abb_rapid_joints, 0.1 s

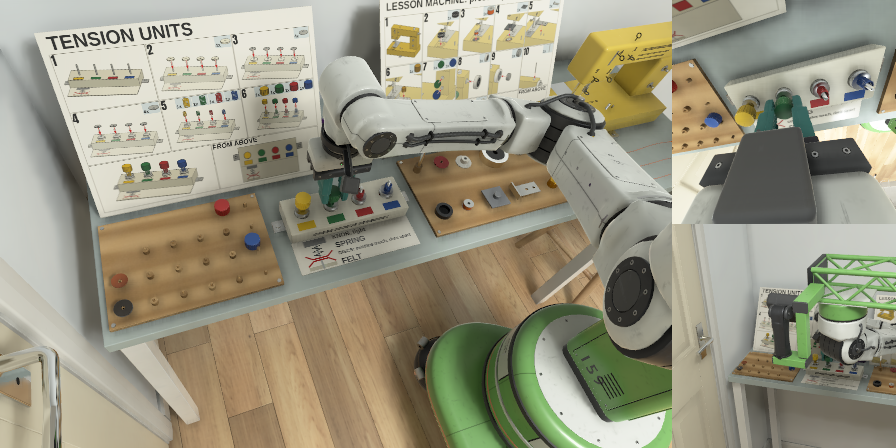R joints 122 70 -90 126 74 -102 94, 507 -398 64, 0 1 -100, -100 1 0, 25. Torso joints 369. Base. Camera 722 42 704, -26 -49 -83, -95 30 12
MoveAbsJ [121.8,69.7,-90.1,126.3,73.9,-101.8,93.7], vmax, fine, tool0;
g_MoveTo 24.7;
Set_torso [368.7];
Set_base [0.0,0.0,0.0];

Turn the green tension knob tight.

MoveAbsJ [121.6,66.7,-88.2,126.3,71.8,-104.8,122.6], vmax, fine, tool0;
g_MoveTo 18.7;
Set_base [-0.2,-0.1,0.0];
